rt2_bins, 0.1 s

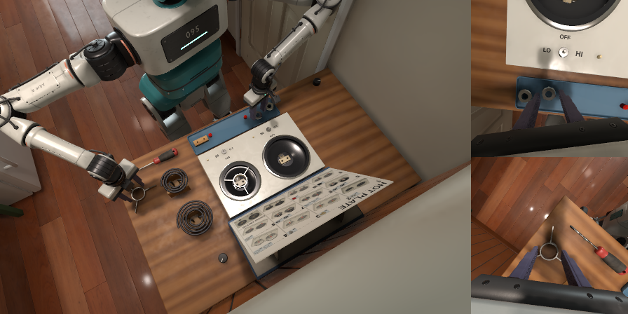R 257 -437 822, 0 0 -100, -29 96 0, 60. L 318 134 817, 0 0 -100, 3 -100 0, 48. Base. Camera 713 -325 1809, -29 24 -93, 67 75 -1

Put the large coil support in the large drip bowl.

0 128 128 128 128 128 127 136 128 128 128 128 128 128 159 128 128 128
